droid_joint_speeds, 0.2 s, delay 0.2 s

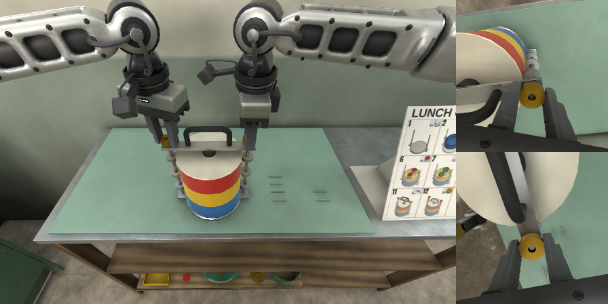R joints 98 22 -92 94 -83 91 165, 435 -46 233, 0 -1 -100, 100 -3 0, 27. L joints 96 37 -89 102 -85 94 -134, 434 130 234, 0 0 -100, 34 94 0, 27. Torso joints 465. Base. Head 0 46. Camera 120 0 519, 69 0 -72, 0 -100 0

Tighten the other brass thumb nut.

[0.00, 0.00, 0.00, 0.00, 0.00, 0.00, 0.01, 0.63, 0.00, 0.00, 0.00, 0.00, 0.00, 0.00, -0.03, 0.62, 0.000, 0.000, 0.000, 0.00, 0.00, 0.00]
